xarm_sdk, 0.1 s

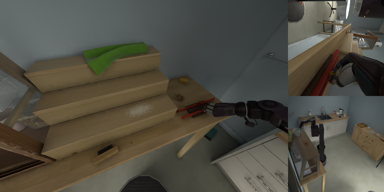R 444 -332 1043, 77 29 -57, -35 94 0, 3, tips 14 28 103, 14 51 104, 5 36 62, -8 34 55, -18 33 50. Base. Head 0 45. Camera 132 -4 1450, 71 0 -71, 0 -100 0
arm.set_servo_cartesian([444.1, -332.5, 1043.2, 179.5, 55.0, -160.0])
arm.set_gripper_position(32)
arm.move_thumb(13.5, 28.1, 103.3)
arm.move_index(13.6, 51.0, 103.9)
arm.move_middle(5.0, 36.4, 61.5)
arm.move_ring(-8.3, 33.8, 55.2)
arm.move_little(-18.3, 32.8, 49.5)
base.move(0.0, 0.0, 0.0)
head.move(-0.1, 44.9)

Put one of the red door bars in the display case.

arm.set_servo_cartesian([448.4, -330.6, 1039.7, 179.7, 55.0, -159.9])
arm.set_gripper_position(132)
arm.move_thumb(13.0, 21.4, 104.9)
arm.move_index(12.6, 57.5, 105.5)
arm.move_middle(5.0, 36.4, 62.6)
arm.move_ring(-8.3, 33.8, 56.3)
arm.move_little(-18.1, 32.8, 49.6)
